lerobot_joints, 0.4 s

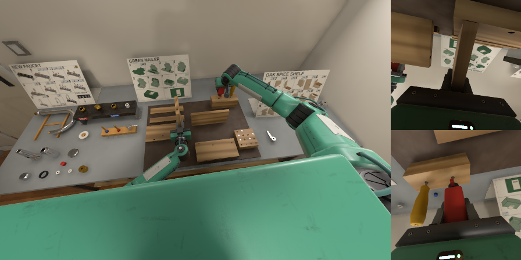R joints 56 36 -62 76 43 -63 39, 786 -283 171, 53 -1 -85, 1 100 0, 42. L joints 13 13 -58 95 -65 -57 86, 583 14 122, 99 -1 -11, 1 100 0, 18. Torso joints 845. Base. Head -9 58. Camera 123 -12 761, 52 -8 -85, -15 -99 0
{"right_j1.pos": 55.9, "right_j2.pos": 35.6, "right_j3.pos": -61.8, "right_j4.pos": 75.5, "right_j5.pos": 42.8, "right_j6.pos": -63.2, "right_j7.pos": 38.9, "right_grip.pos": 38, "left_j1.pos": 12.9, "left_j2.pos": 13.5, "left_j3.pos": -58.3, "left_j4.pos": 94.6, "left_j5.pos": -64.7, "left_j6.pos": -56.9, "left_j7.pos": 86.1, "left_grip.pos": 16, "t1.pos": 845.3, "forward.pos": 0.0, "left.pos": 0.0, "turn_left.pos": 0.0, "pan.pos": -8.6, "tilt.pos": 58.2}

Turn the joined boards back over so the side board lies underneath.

{"right_j1.pos": 55.3, "right_j2.pos": 35.5, "right_j3.pos": -61.9, "right_j4.pos": 75.2, "right_j5.pos": 42.3, "right_j6.pos": -62.5, "right_j7.pos": 39.1, "right_grip.pos": 68, "left_j1.pos": 12.9, "left_j2.pos": 13.4, "left_j3.pos": -58.1, "left_j4.pos": 94.7, "left_j5.pos": -63.7, "left_j6.pos": -56.8, "left_j7.pos": 85.7, "left_grip.pos": 0, "t1.pos": 845.4, "forward.pos": 0.0, "left.pos": 0.0, "turn_left.pos": 0.0, "pan.pos": -8.6, "tilt.pos": 58.2}
